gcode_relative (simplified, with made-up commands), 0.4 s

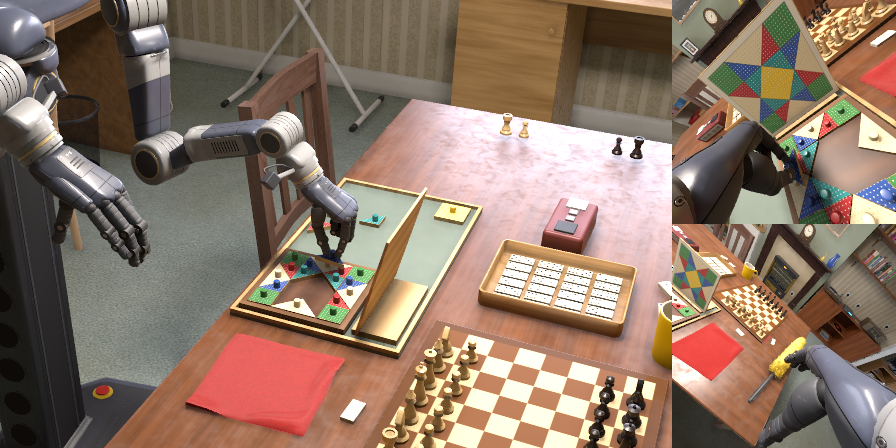R 324 -449 362, 0 0 -100, 100 0 0, 96, tips 15 -12 123, 21 106 124, 4 106 125, -13 107 122, -28 104 102. L 510 67 73, 0 0 -100, -99 13 0, 1, tips 15 -35 125, 16 -57 126, 6 -45 66, -10 -41 58, -22 -41 53. Base. Camera 873 -1413 1024, -20 84 -51, 97 25 2

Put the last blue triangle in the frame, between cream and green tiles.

T2 G91 G1 X0.3 Y-54.6 Z-0.6 A-0.2 B-0.1 C-16.0 S0.1
